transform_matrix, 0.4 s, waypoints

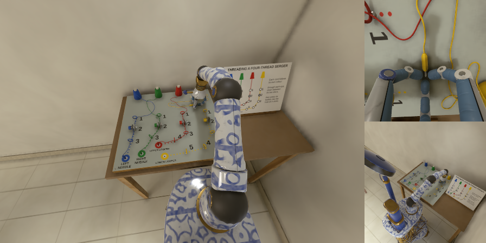R 659 -30 780, 1 8 -100, 85 -52 -3, 13, tips 0 -14 133, 13 7 133, -12 7 132. Base. Head -6 51. Camera 15 142 1426, 62 -7 -78, -11 -99 0
matrix: 0.519 0.855 0.013 0.659 0.852 -0.518 0.077 -0.030 0.072 -0.029 -0.997 0.780; gripper: 0.013; thumb: 0.000 -0.014 0.133; index: 0.013 0.007 0.133; middle: -0.012 0.007 0.132
base: 0.000 0.000 0.000
head: -0.113 0.897

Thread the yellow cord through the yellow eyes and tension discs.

matrix: 0.491 0.871 0.010 0.659 0.868 -0.490 0.078 -0.028 0.073 -0.030 -0.997 0.779; gripper: 0.008; thumb: 0.000 -0.009 0.133; index: 0.009 0.005 0.133; middle: -0.009 0.005 0.133
head: -0.111 0.897
